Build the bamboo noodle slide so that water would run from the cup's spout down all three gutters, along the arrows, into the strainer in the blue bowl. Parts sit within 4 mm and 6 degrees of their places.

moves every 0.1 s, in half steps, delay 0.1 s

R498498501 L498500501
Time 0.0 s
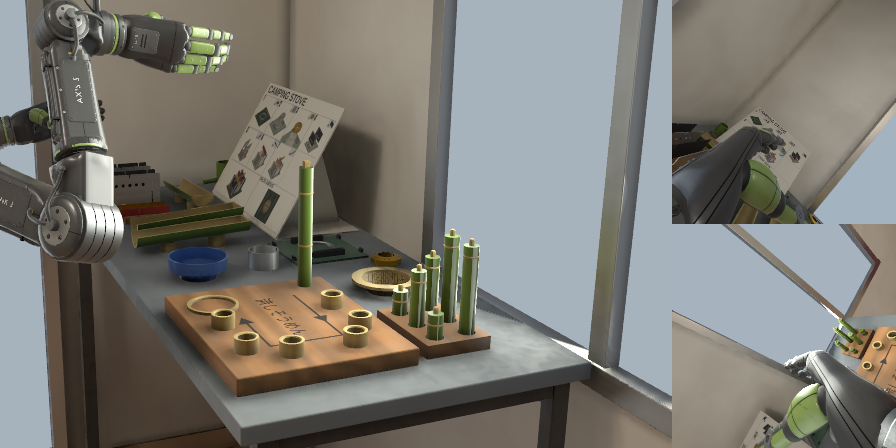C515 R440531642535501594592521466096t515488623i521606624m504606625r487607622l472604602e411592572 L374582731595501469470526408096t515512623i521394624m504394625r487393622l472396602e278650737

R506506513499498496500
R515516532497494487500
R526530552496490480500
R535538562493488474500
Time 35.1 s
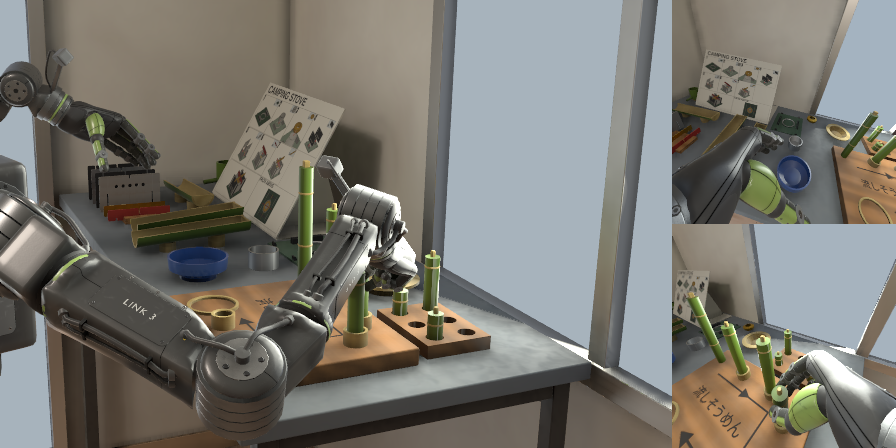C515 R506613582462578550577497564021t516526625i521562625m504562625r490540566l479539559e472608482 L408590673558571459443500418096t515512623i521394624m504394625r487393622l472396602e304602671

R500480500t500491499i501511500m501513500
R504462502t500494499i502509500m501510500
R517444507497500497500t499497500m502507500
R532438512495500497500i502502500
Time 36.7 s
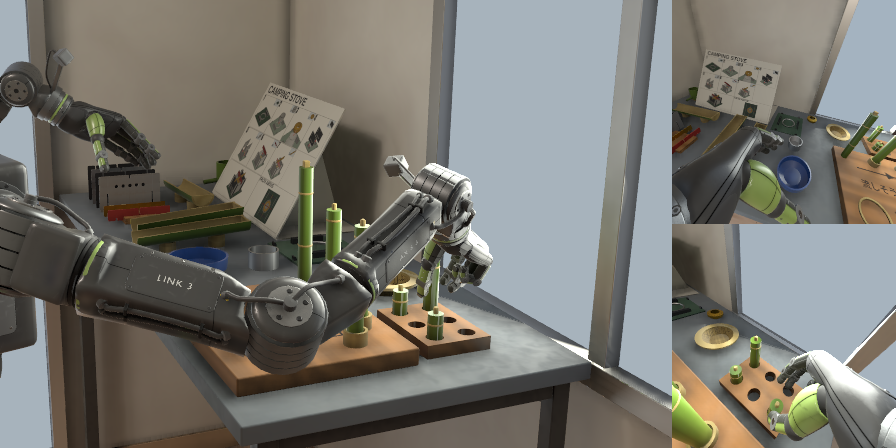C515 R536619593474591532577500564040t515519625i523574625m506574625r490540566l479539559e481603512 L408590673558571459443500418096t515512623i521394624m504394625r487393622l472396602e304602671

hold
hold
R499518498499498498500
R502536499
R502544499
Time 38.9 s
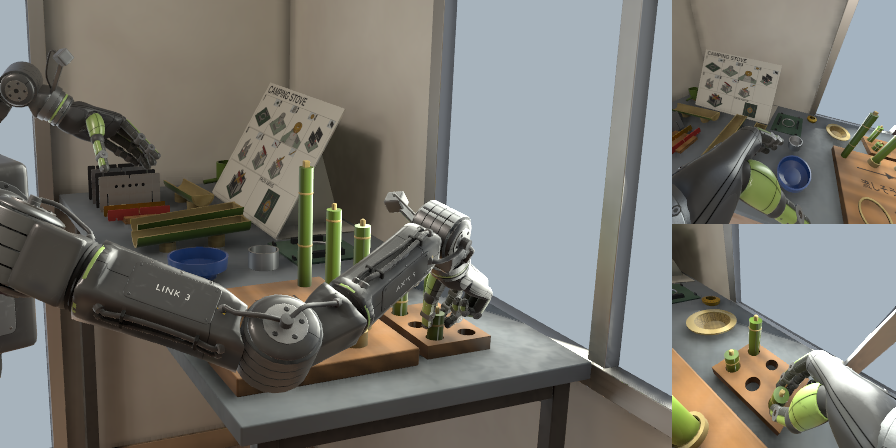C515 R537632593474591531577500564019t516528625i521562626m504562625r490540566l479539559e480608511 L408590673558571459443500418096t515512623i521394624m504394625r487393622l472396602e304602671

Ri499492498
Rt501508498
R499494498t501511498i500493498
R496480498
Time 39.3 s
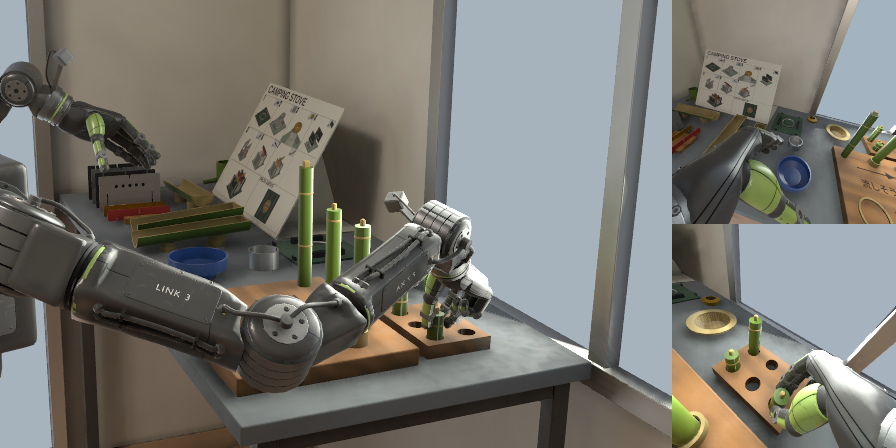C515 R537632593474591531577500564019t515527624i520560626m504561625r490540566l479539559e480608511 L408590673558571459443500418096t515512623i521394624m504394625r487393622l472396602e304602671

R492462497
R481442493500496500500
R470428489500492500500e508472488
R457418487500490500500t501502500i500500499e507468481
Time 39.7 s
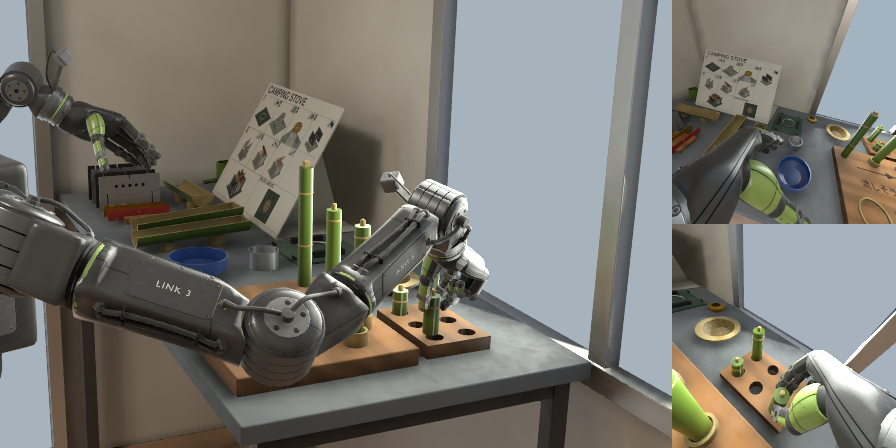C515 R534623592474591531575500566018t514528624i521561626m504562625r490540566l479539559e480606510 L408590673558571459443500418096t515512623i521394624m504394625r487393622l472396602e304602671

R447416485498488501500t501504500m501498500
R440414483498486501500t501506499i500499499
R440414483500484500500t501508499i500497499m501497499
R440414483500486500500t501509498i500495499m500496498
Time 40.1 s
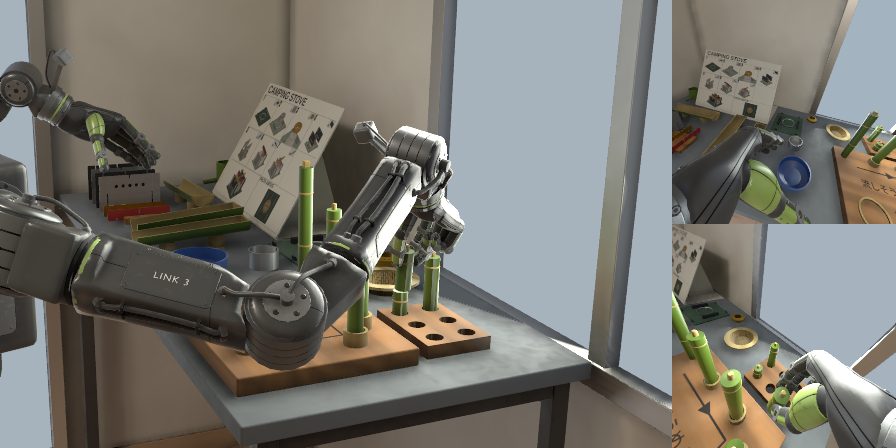C515 R522604589471592528569500573019t515529625i521563625m504562626r490540566l479539559e482599506 L408590673558571459443500418096t515512623i521394624m504394625r487393622l472396602e303602671

R437416483500486500500t501510498i499496500m500495498
R433420481500484500500
R426432479498484501500
R418466476498484501500
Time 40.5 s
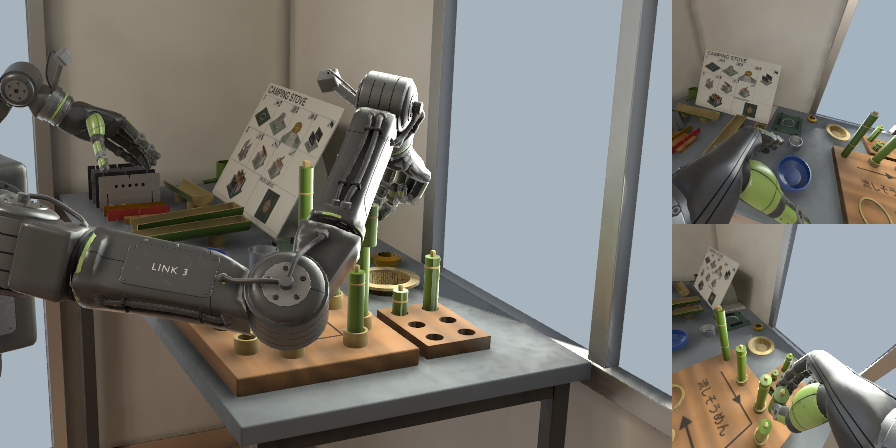C515 R508587585468592524560500580018t515530625i521563626m504561626r490540566l479539559e483593505 L408590673558571459443500418096t515512623i521394624m504394625r487393622l472396602e304602671

R411504474500482500500
R415540475500482500500
R424562479500482503500e479536442
R431574481500484503500e475532437
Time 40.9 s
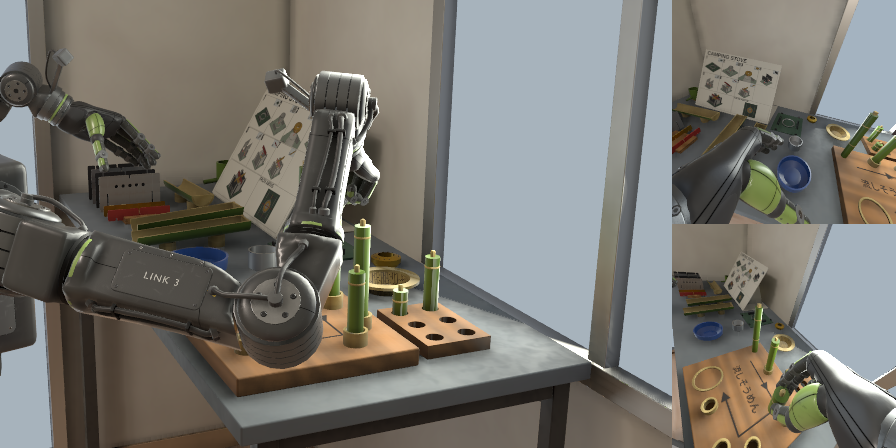C515 R489590580466592519549500587018t516530625i521563626m504561626r490540566l479539559e481596498 L408590673558571459443500418096t515512623i521394624m504394625r487393622l472396602e304602671

R432576482501484502500
R437568483500484500500
R444560485500486500500
R454552487500490503500
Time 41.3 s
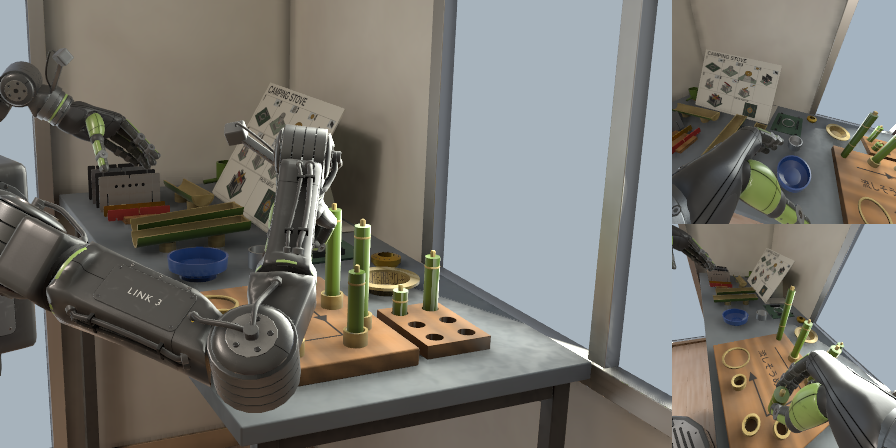C515 R475605576464592515539500592018t516530625i521563626m504561626r490540566l479539559e475602485 L408590673558571459443500418096t515512623i521394624m504394625r487393622l472396602e304602671

R465542490500492503500
R478530493
R486522496500498500500
R493512498
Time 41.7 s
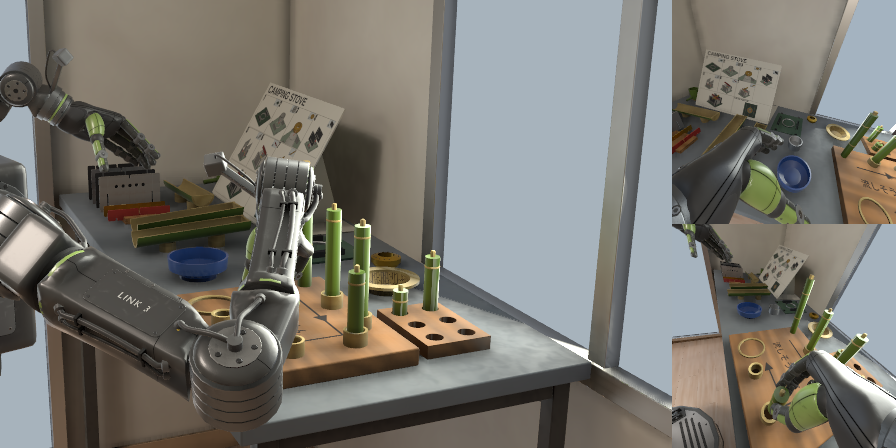C515 R468614574462592513534500594018t516530625i521563626m504561626r490540566l479539559e471603478 L408590673558571459443500418096t515512623i521394624m504394625r487393622l472396602e304602671

hold
R499500498
R499500498
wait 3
R500500500
hold
R500500500
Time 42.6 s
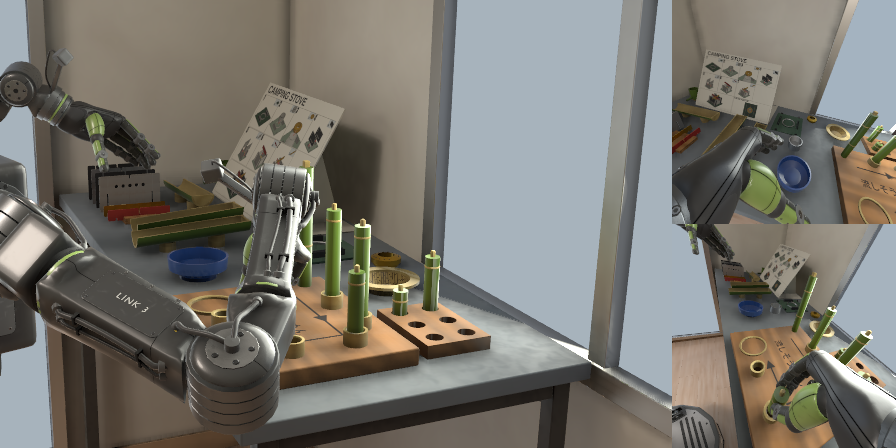C515 R467616574462592513534500594018t516530625i521563626m504561626r490540566l479539559e470604477 L408590673558571459443500418096t515512623i521394624m504394625r487393622l472396602e304602671

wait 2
R498504501503500497500
R497512503506500495500
R497514500
R499514498
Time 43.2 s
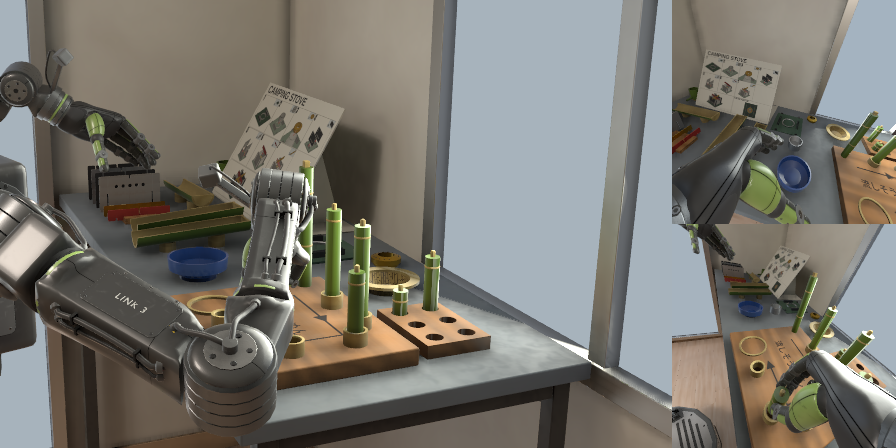C515 R467617575464592515534498594018t516530625i521563626m504561626r490540566l479539559e469604476 L408590673558571459443500418096t515512623i521394624m504394625r487393622l472396602e304602671

R500516500502500499500
R500516500
R500510500
hold
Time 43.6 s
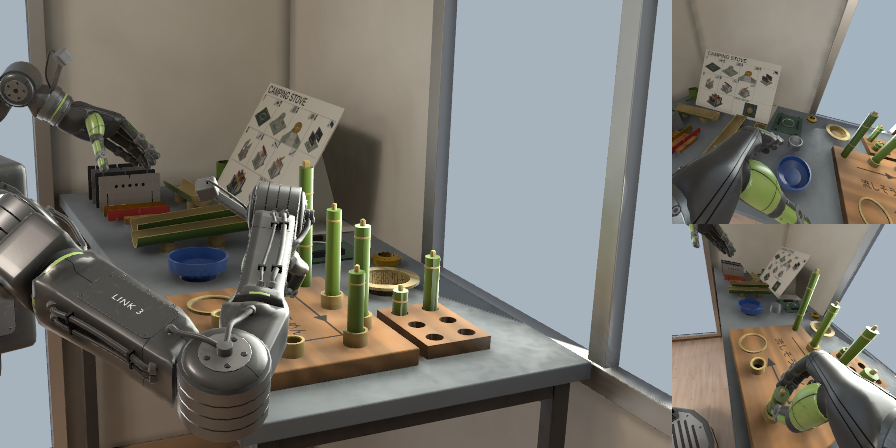C515 R467621575465592516534497594018t516530625i521563626m504561626r490540566l479539559e468604474 L408590673558571459443500418096t515512623i521394624m504394625r487393622l472396602e304602671

hold
hold
R500506500
R500512500
R500516500
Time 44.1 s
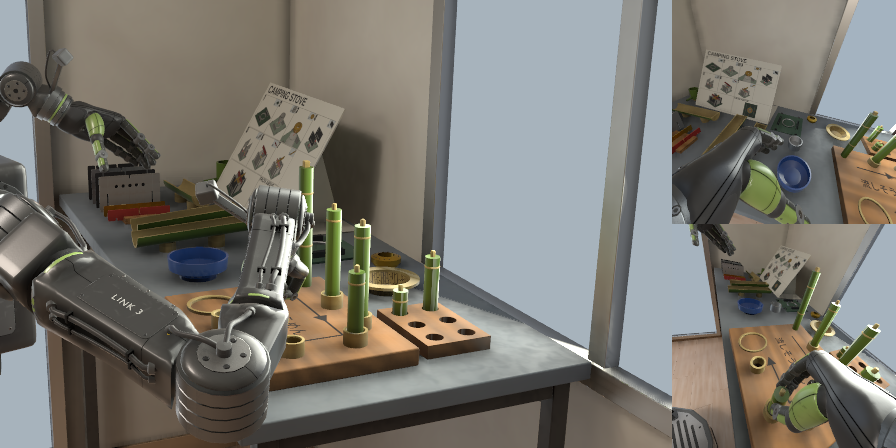C515 R467622575465592516534497594018t516530625i521563626m504561626r490540566l479539559e468604474 L408590673558571459443500418096t515512623i521394624m504394625r487393622l472396602e304602671

R500514500
R500508500
Rt499501499i501497499m499500500
Rt498501499
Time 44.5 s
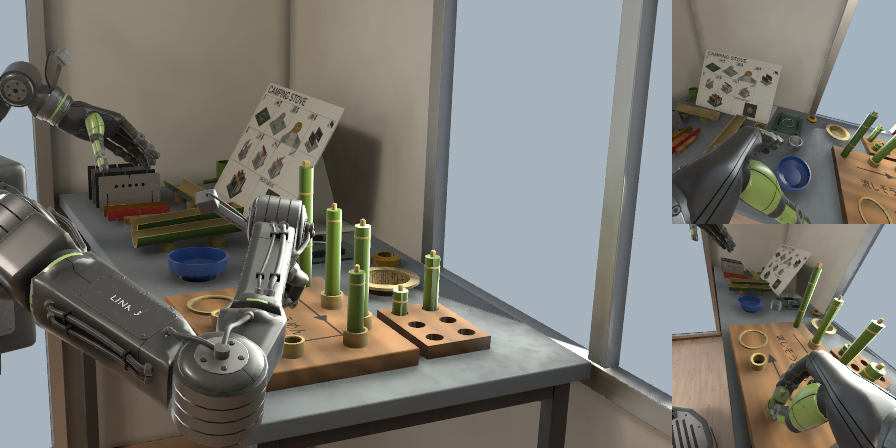C515 R467624574465592516534496594018t516530625i521563626m504561626r490540566l479539559e467605473 L408589673558571459443500418096t515512623i521394624m504394625r487393622l472396602e304602671

Rt498502498m499500499
hold
Rt500501500i500499500m501500500
Rt501499501i499502500m500501501
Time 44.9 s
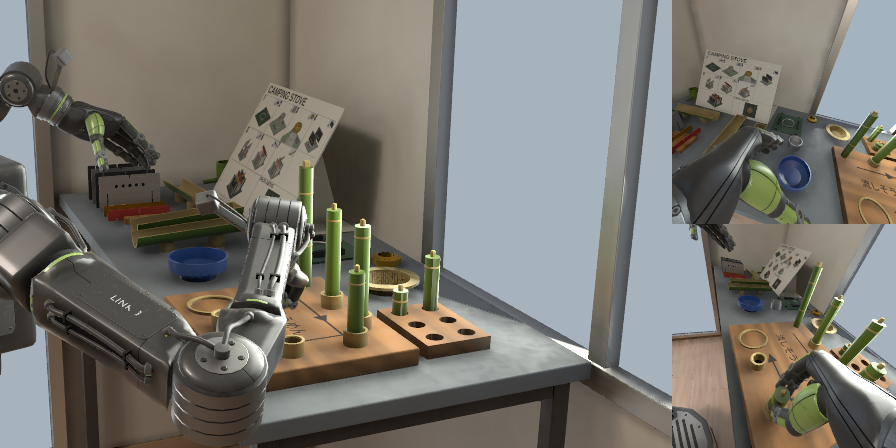C515 R467625575465592516534497594019t515528624i522562626m503561625r490540566l479539559e467605473 L408590673558571459443500418096t515512623i521394624m504394625r487393622l472396602e304602671

Rt501497501i499504500m500503501
R500496500t501495500i499506500m499505500
R501478502t500491500i501511500m501512500
R505458503t500494500i502509500m502510500
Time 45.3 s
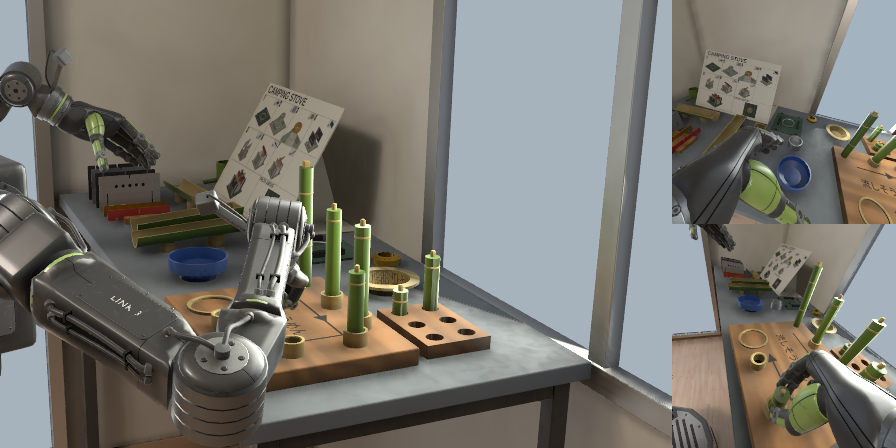C515 R467625575465592516534497594025t516525625i521566626m503564626r490540566l479539559e467605473 L408590673558571459443500418096t515512623i521394624m504394625r487393622l472396602e304602671

R519438513501504502500
R534426524500508503500m502502500
R549424532502514506500i501500499
R561426540504520507500
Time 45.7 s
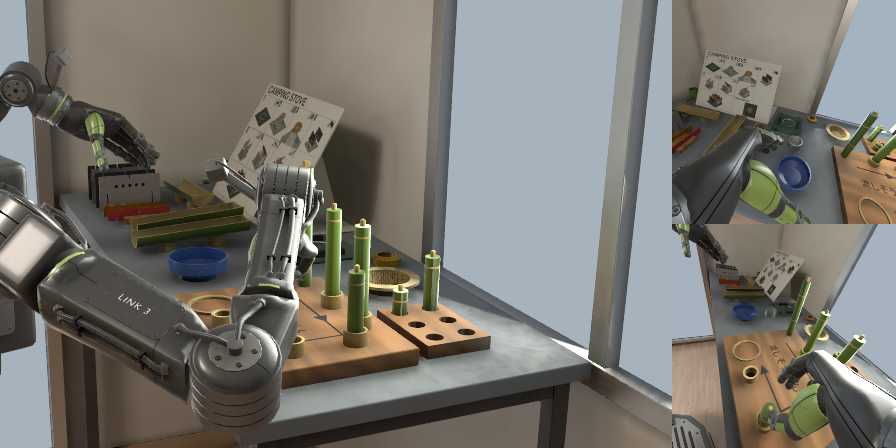C515 R471613577465592517537497593040t515519625i523575626m505574626r490540566l479539559e472605480 L408590673558571460443500418096t515512623i521394624m504394625r487393622l472396602e304602671

R566428543505522506500
R568430545505522506500
R568432545507522508500
R569436546507522508500
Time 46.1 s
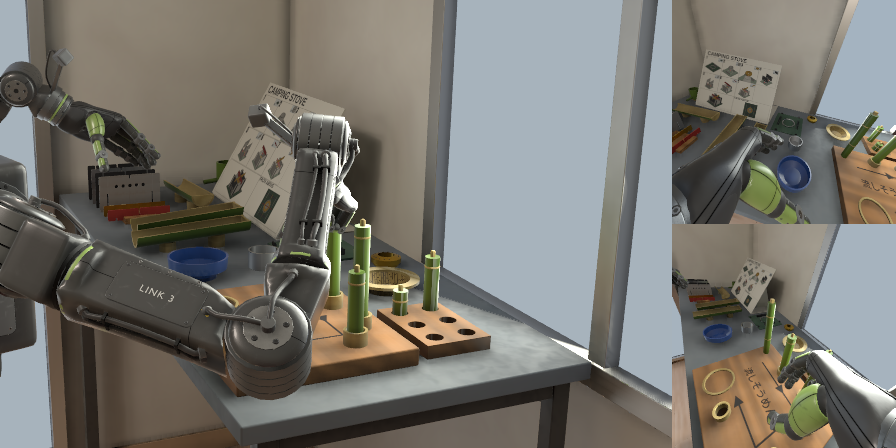C515 R486597587463589526551496586040t515519625i523574625m506574626r490540566l479539559e479602496 L408590673558571460443500418096t515512623i521394624m504394625r487393622l472396602e304602671

R573446548508524506500
R577458552508524506500
R581476554508524506500
R584494557510526505500
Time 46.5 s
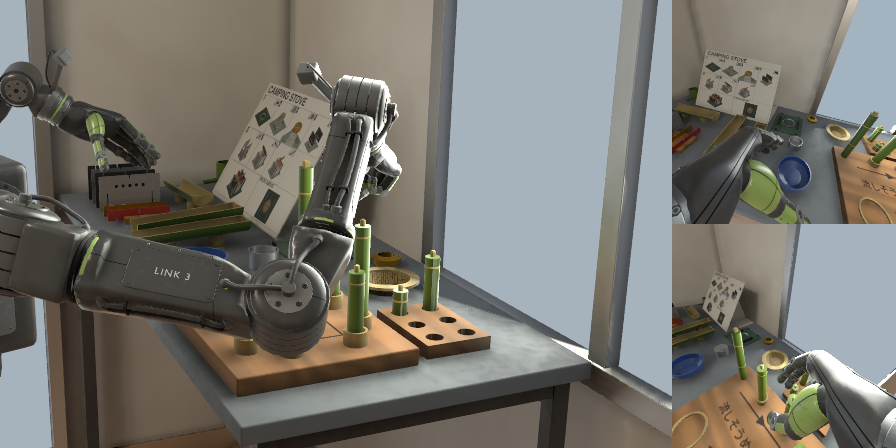C515 R502585599462585537565496576040t516519625i523574625m506574626r490540566l479539559e483596510 L408590673558571459443500418096t515512623i521394624m504394625r487393622l472396602e304602671

R585512556510526505500
R584524554511526504500
R581534554511526504500
R579540551510526502500
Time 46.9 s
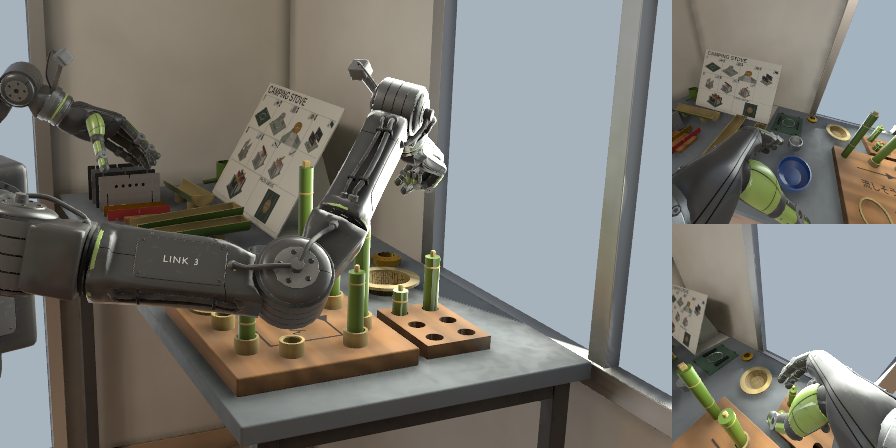C515 R521587612466580549578495562040t516519625i523574625m506574626r490540566l479539559e483594523 L408590673558571459443500418096t515512623i521394624m504394625r487393622l472396602e304602671

R569548543510522502500
R553556534508518501500
R535560522506516500500
R519554510506512500500
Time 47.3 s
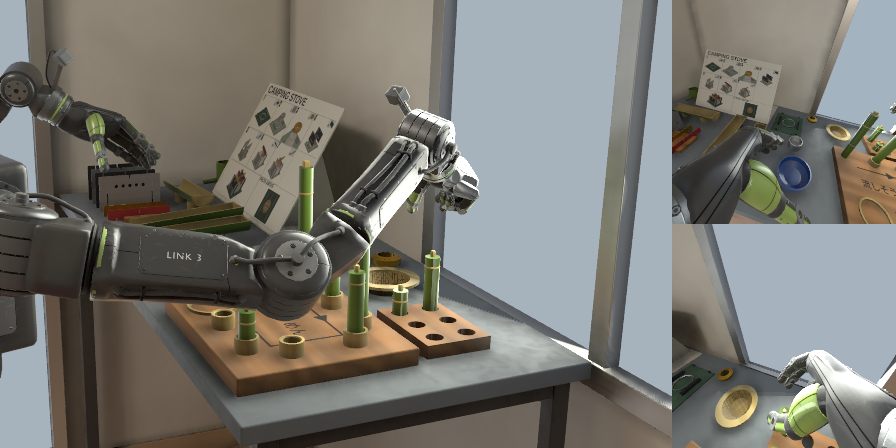C515 R536597622472576559587494548040t516519625i523574625m506574626r490540566l479539559e482595532 L408590673558571459443500418096t515512623i521394624m504394625r487393622l472396602e304602671

R508540501e496522490
R503526497503504500500
R500514497
hold
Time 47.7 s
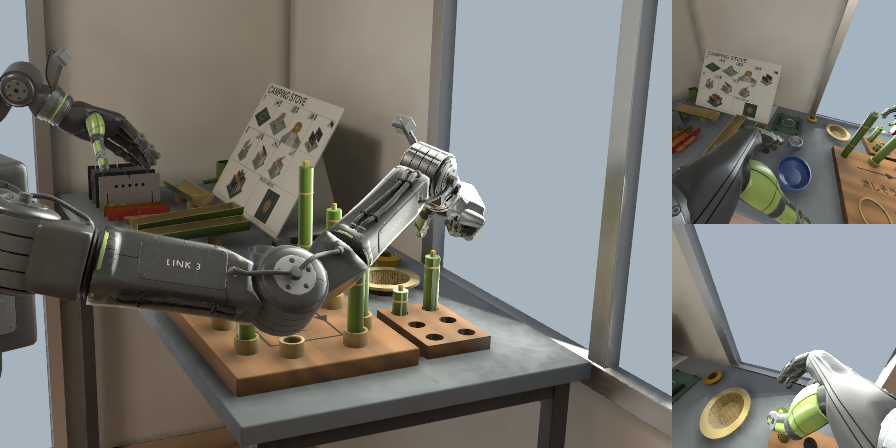C515 R539607624476574562590494543040t516519625i523574625m506574626r490540566l479539559e481600531 L408590673558571459443500418096t515512623i521394624m504394625r487393622l472396602e303601671

hold
hold
R499498498
R499502498
R496518498500502500500
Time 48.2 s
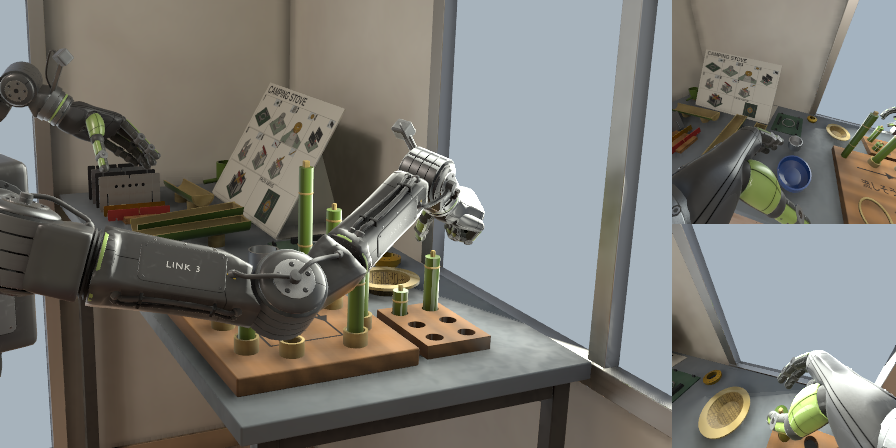C515 R539608624476574562590494542040t516519625i523574625m506574626r490540566l479539559e481601531 L408590673558571459443500418096t515512623i521394624m504394625r487393622l472396602e303601671

R496536498
R496546498
R497546497
R499536498
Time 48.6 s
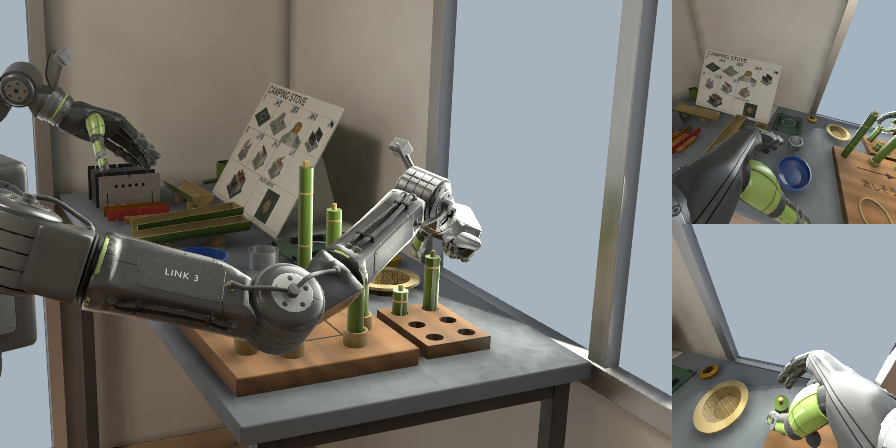C515 R538616624476574562591494542040t516519625i523574625m506574626r490540566l479539559e480605530 L408590673558571459443500418096t515512623i521394624m504394625r487393622l472396602e303601671

R499524498
R499510498502500499500
hold
hold
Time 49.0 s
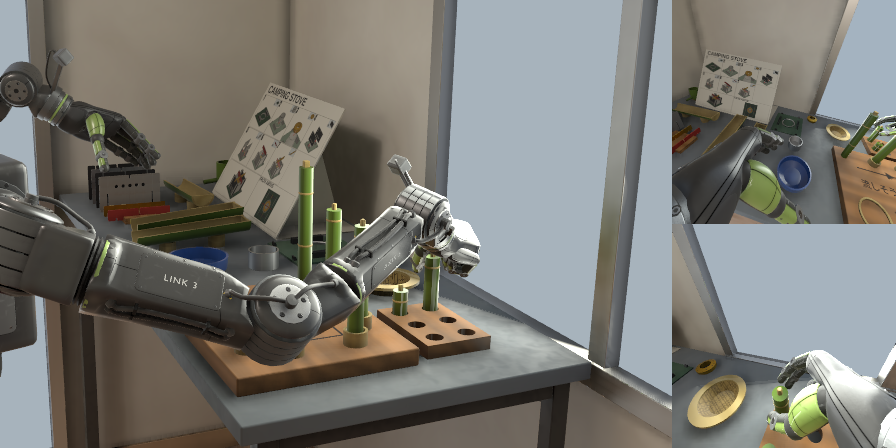C515 R538621624477574563591493542040t516519625i523574625m506574626r490540566l479539559e479608529 L408590673558571459443500418096t515512623i521394624m504394625r487393622l472396602e303601671

R499498498
Rt501510500i498496501m498494500
Rt501511500m498496501
Rm498496501
Ri500496500m499495500
Ri500496500m500494499
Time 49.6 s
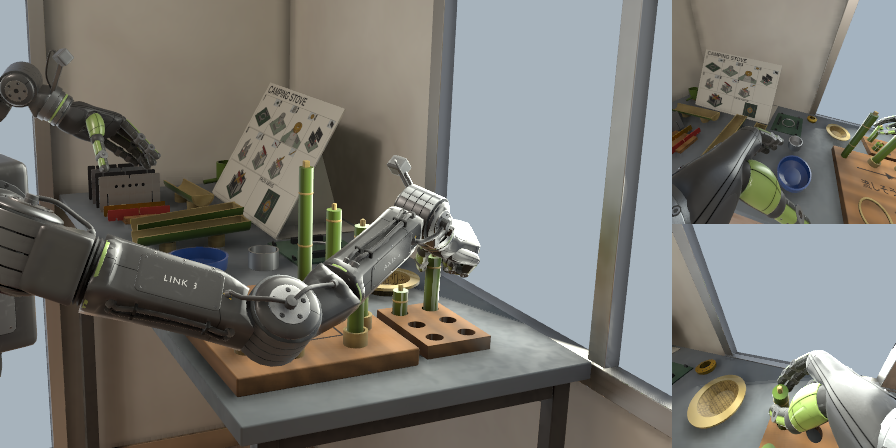C515 R538621624477574563591493541027t517529625i522571626m504570627r490540566l479539559e479608529 L408590673558571459443500418096t515512623i521394624m504394625r487393622l472396602e303601671

Ri500496500m500494499
Ri499495500m500495499
Rt499501499i499495500m500494499
Ri500495499m500494498
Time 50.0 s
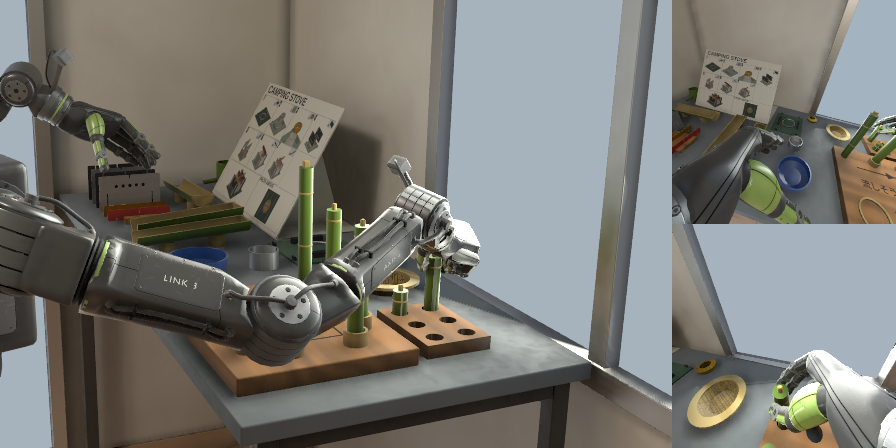C515 R538621624477574563591493541021t517529625i521566626m504564626r490540566l479539559e479608529 L408590673558571459443500418096t515512623i521394624m504394625r487393622l472396602e303601671

Rt499502498m501493498
Rt499504498i500496499m501493498
Rt499507498i500496499
Rt499510499i499496500m500495498
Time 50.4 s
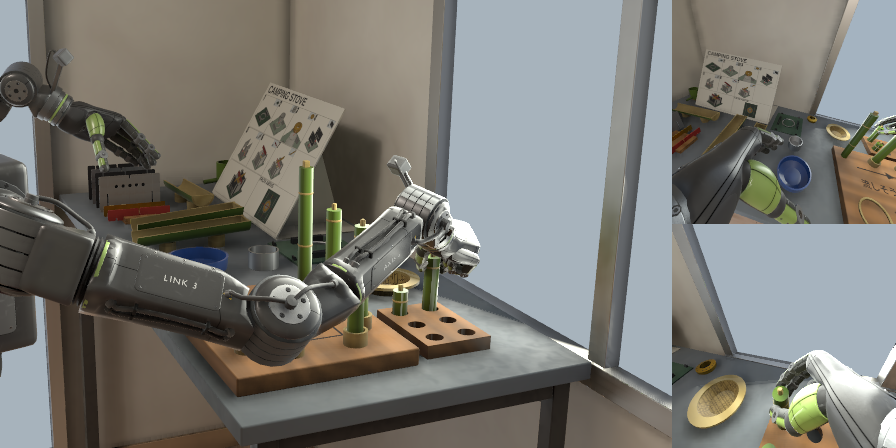C515 R538621624477574563591493541019t516527624i521561625m504560625r490540566l479539559e479608529 L408590673558571459443500418096t515512623i521394624m504394625r487393622l472396602e303601671

hold
hold
hold
R499498496
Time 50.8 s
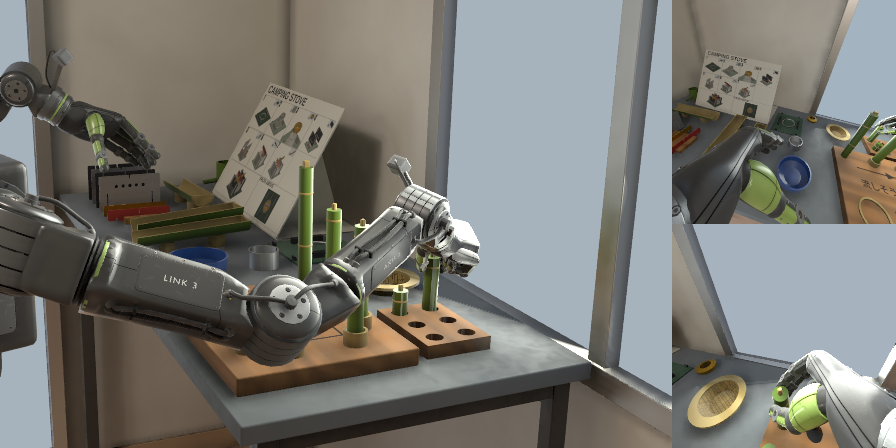C515 R538621624477574563591493541018t516528625i521561626m504560626r490540566l479539559e479608529 L408590673558571459443500418096t515512623i521394624m504394625r487393622l472396602e303601671

hold
hold
hold
R497480497
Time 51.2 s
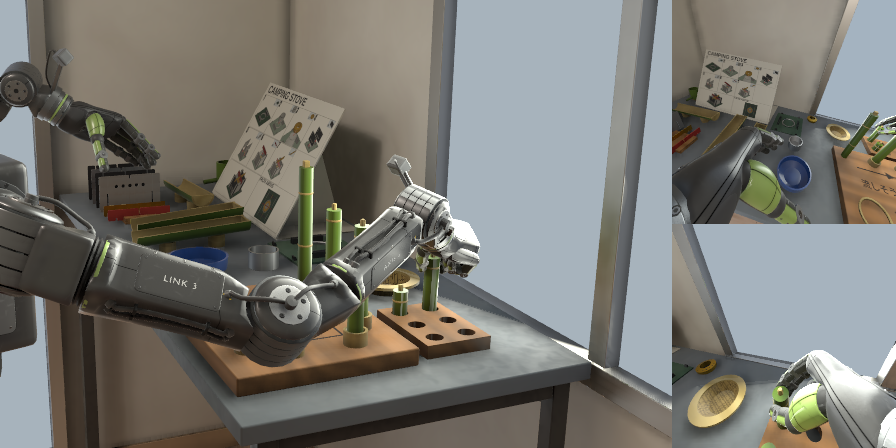C515 R538621623477574563591493541018t516528625i521561626m504560626r490540566l479539559e479608529 L408590673558571459443500418096t515512623i521394624m504394625r487393622l472396602e303601671

R495460494
R488440486
R479428479500498500500
R471416472500496500500
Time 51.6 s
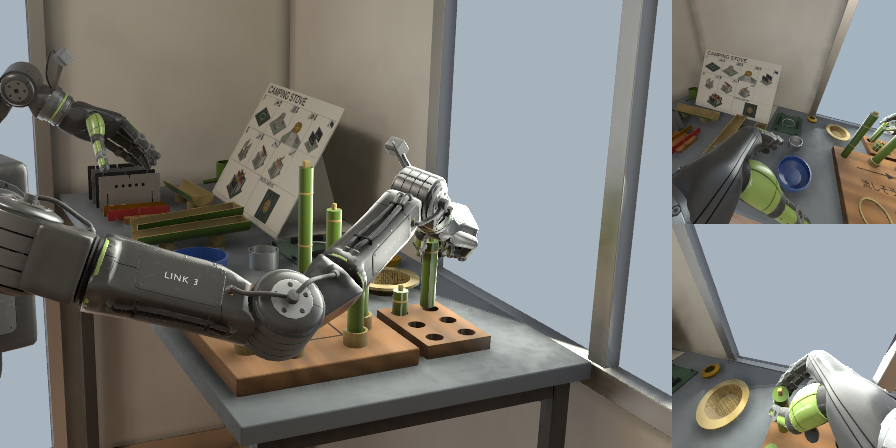C515 R536612622477574563591493542018t515528625i521561626m504561626r490540566l479539559e480606527 L408590673558571459443500418096t515512623i521394624m504394625r487393622l472396602e303601671

R466412466500494500500e512466471
R462410462500494500500
R460410460498494501500
R460412460498492501500
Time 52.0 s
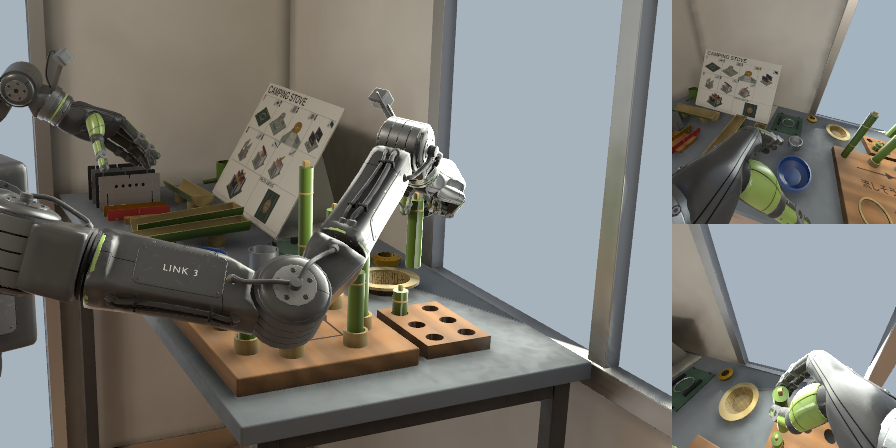C515 R529593615474574562589493545018t515528625i521561626m504561626r490540566l479539559e482599521 L408590673558571459443500418096t515512623i521394624m504394625r487393622l472396602e303601671

R460410460500492500500
R460412460500494500500
R459412459500494500500
R455416457500494500500
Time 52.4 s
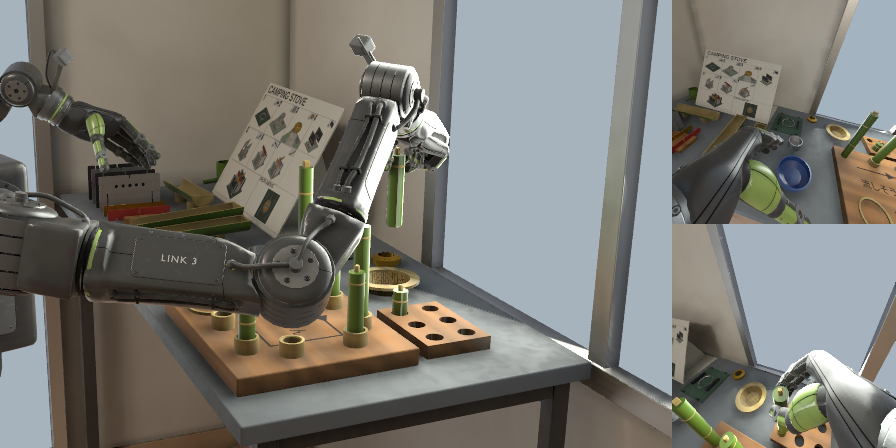C515 R520573606471574560587493549018t515528625i521561626m504561626r490540566l479539559e484592518 L408590673558571459443500418096t515512623i521394624m504394625r487393622l472396602e303601671

R451426455498494501500
R444462445498492501500
R439506439500492500500
R443546443500492500500
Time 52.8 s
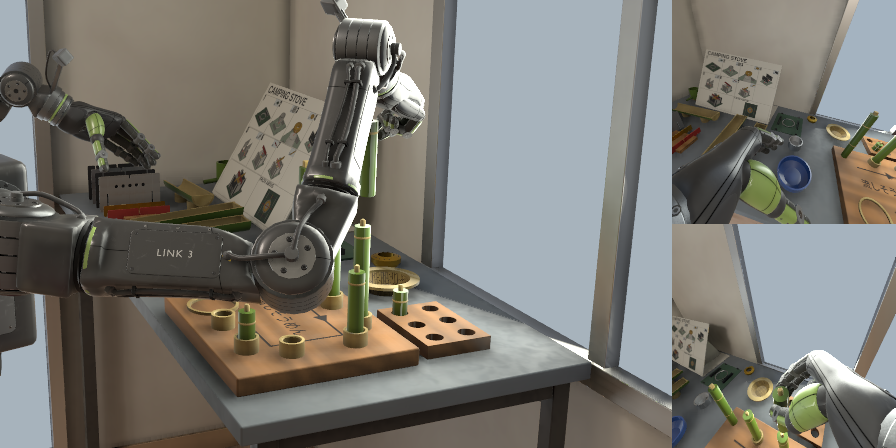C515 R508562595468575558584494554018t515528625i521561626m504561626r490540566l479539559e484586513 L408590673558570459443500418096t515512623i521394624m504394625r487393622l472396602e303601671

R450570451500492500500e481548416
R454582456498492501500
R455582457500492503500
R455582457501492502500
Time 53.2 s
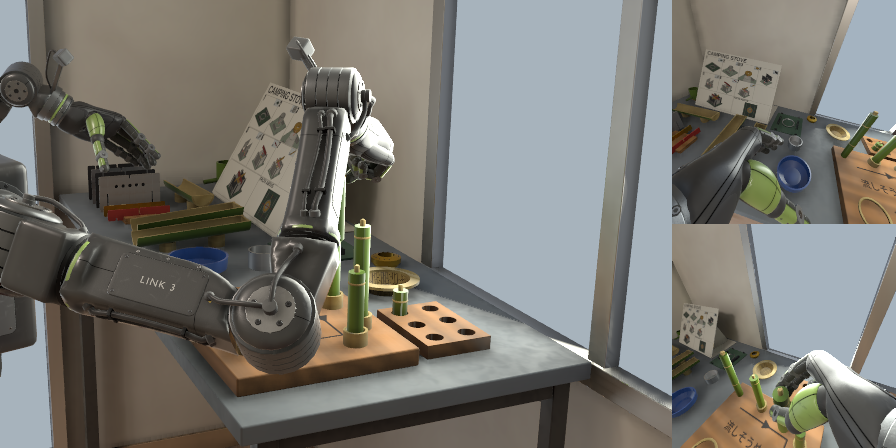C515 R497577585466575556581494558018t515528625i521561626m504561626r490540566l479539559e480596495 L408590673558571459443500418096t515512623i521394624m504394625r487393622l472396602e304602671

R458582457500494500500
R460574460498494501500
R464566465498494501500
R472556471500494500500
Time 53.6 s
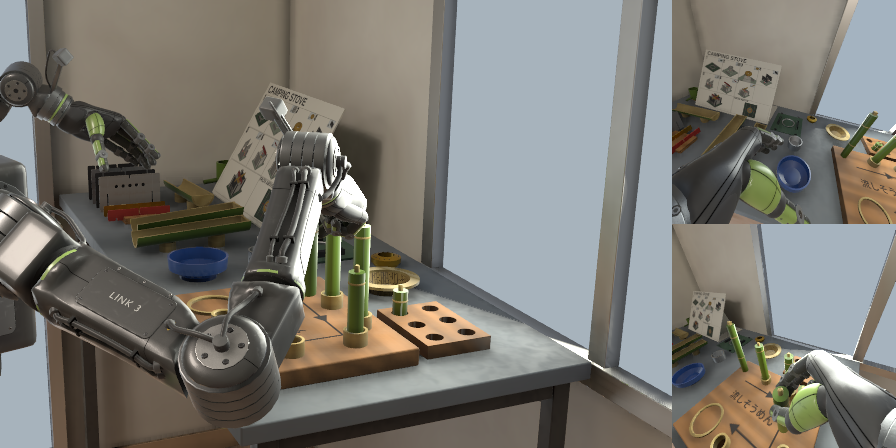C515 R488594576463575555579494562018t515528625i521561626m504561626r490540566l479539559e470601475 L408590673558571459443500418096t515512623i521394624m504394625r487393622l472396602e304602671

R479546479
R485534486498498501500
R491522492
R496514495
